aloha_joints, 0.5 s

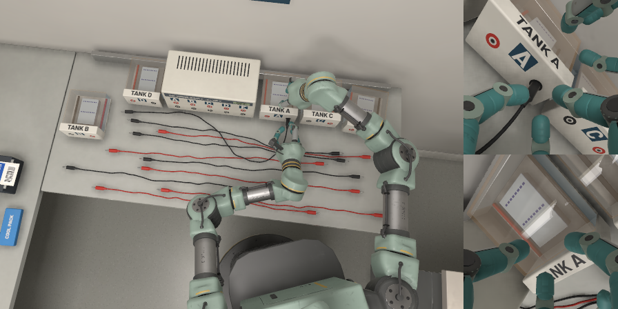R joints 81 29 -70 73 100 -97 -103, 682 -180 121, 34 15 -93, -94 14 -32, 37, tips 0 -20 146, 28 17 150, -20 17 148. L joints 60 -1 -85 95 25 -96 -86, 583 -159 76, 88 -26 -41, 32 -33 89, 26, tips 0 21 147, 18 -11 147, -18 -11 146. Torso joints 310. Base. Camera 249 121 1242, 24 -6 -97, -23 -97 0
[1.055, -0.014, -1.492, 1.653, 0.443, -1.675, -1.500, 0.18, 0.000, 0.021, 0.147, 0.018, -0.011, 0.147, -0.018, -0.011, 0.146, 1.412, 0.512, -1.226, 1.274, 1.752, -1.693, -1.801, 0.26, 0.000, -0.020, 0.146, 0.028, 0.017, 0.150, -0.020, 0.017, 0.148, 0.310, 0.000, 0.000, 0.000]

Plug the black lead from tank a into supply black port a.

[1.056, -0.013, -1.489, 1.656, 0.445, -1.679, -1.500, 0.19, 0.000, 0.021, 0.147, 0.019, -0.011, 0.146, -0.019, -0.011, 0.146, 1.416, 0.510, -1.226, 1.273, 1.757, -1.697, -1.797, 0.18, 0.000, -0.021, 0.146, 0.018, 0.010, 0.147, -0.018, 0.010, 0.147, 0.310, 0.000, 0.000, 0.000]
